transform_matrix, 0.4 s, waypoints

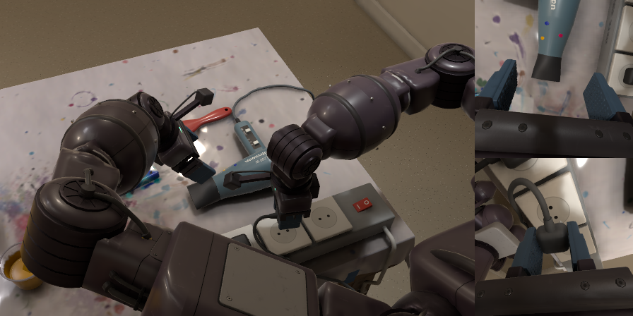R 527 165 120, 1 -3 -100, 97 -25 2, 33. L 695 279 147, 0 -57 -82, -100 0 0, 84. Camera 46 494 936, 59 -28 -76, -40 -92 3
right matrix: 0.250 0.968 0.008 0.527 0.968 -0.250 -0.031 0.165 -0.028 0.015 -0.999 0.120; gripper: 0.033
left matrix: -0.004 -1.000 0.000 0.695 -0.825 0.003 -0.565 0.279 0.565 -0.002 -0.825 0.147; gripper: 0.084

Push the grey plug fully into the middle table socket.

right matrix: -0.461 0.887 0.023 0.528 0.886 0.462 -0.028 0.165 -0.035 0.007 -0.999 0.122; gripper: 0.023
left matrix: -0.003 -1.000 0.000 0.695 -0.825 0.003 -0.565 0.279 0.565 -0.002 -0.825 0.147
